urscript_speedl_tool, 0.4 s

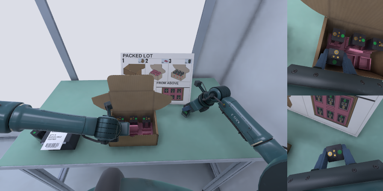R 239 514 477, -31 85 43, 82 0 58, 38. L -110 491 322, -2 85 53, 100 1 2, 38. Base. Camera 572, 0 67 75, 100 0 0

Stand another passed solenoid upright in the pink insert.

speedl(in_tool([0.000, 0.000, 0.000, 0.00, 0.00, 0.00]), a=5) # right
rq_move(190) # right
speedl(in_tool([-0.016, 0.002, 0.025, 0.00, 0.00, 0.00]), a=5) # left
rq_move(190) # left
set_base([0.000, 0.000, 0.000])
